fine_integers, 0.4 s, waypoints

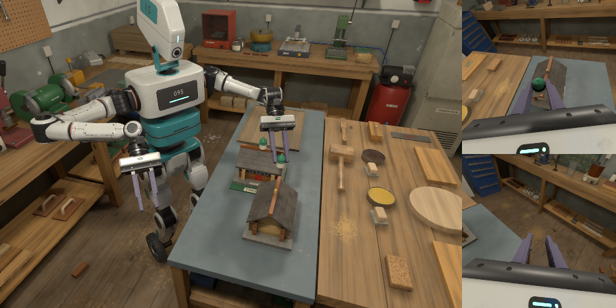R 555 -365 206, 74 -27 -61, -34 -94 0, 36. L 676 110 238, 64 -42 -65, -56 -83 -1, 34. Base. Camera 1220 -574 881, -63 51 -59, 63 78 1
55546,-36539,20591,26530,-4720,12977,3607,67610,11034,23835,25349,-7804,11795,3372,0,0,0

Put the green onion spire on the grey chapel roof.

55549,-36549,20579,26543,-4713,12982,3607,72621,4233,22893,24113,-9606,11357,2044,0,5,4
